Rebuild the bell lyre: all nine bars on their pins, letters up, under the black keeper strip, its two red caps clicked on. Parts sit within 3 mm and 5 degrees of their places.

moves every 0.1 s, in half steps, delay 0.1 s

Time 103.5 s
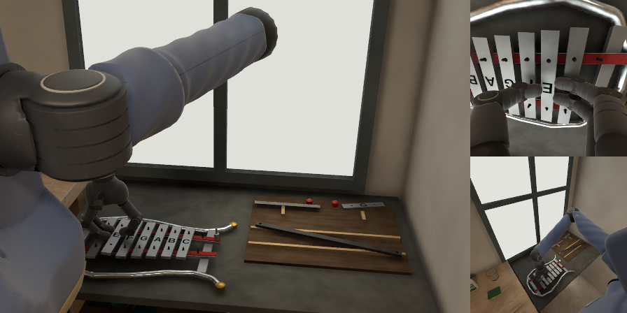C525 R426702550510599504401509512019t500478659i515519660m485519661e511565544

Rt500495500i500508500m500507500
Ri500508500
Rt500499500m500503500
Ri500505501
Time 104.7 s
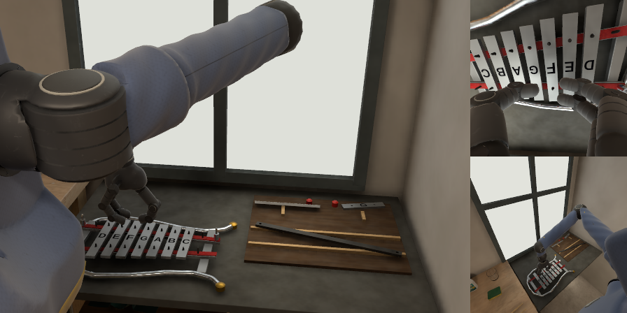C525 R440694556509600504405507530032t500472659i515527660m485526660e526559535

R608496549502540502500e581506436
R608498547502540502500e571508439
R606498545504540502500e561508443
R606498547504540502500e559508443
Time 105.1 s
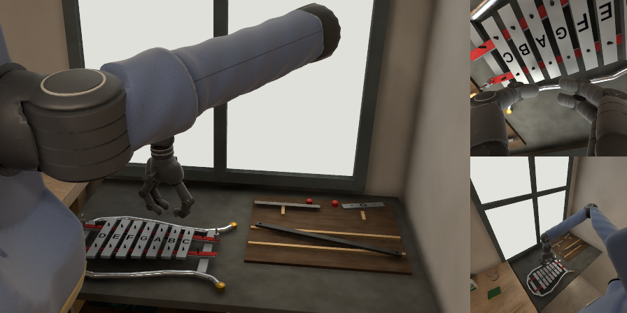C525 R463694567507600502418504557032t500472659i515526660m485526660e543559521

R608496547502540502500e550510448
R606498547502540502500e542508454
R606500547502540502500
R608498547502540502500
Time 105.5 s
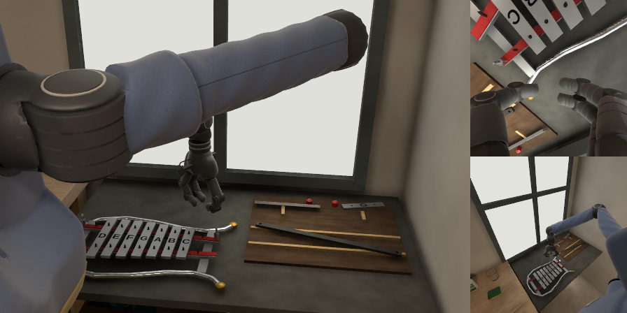C525 R486694577505600501438502578032t500472659i515526660m485526660e553560510

R608496545502540502500
R606498545502540502500e521510475
R606496547502540502500e513508485
R606494547502540500500e508510490
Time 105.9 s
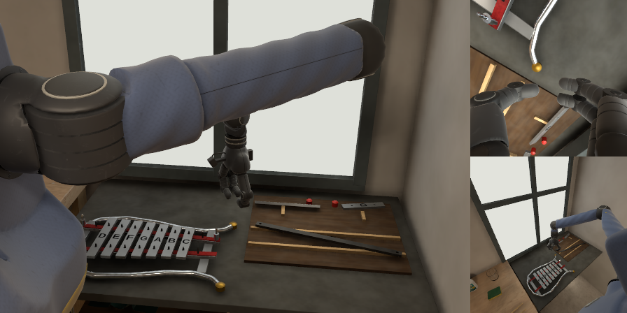C525 R509694587502600500463501593032t500472659i515526660m485526660e559563503

R606498545500540500500e504516496
R604498547500540502500e500518502
R600502545502538502500e494520510
R584512536502532500500
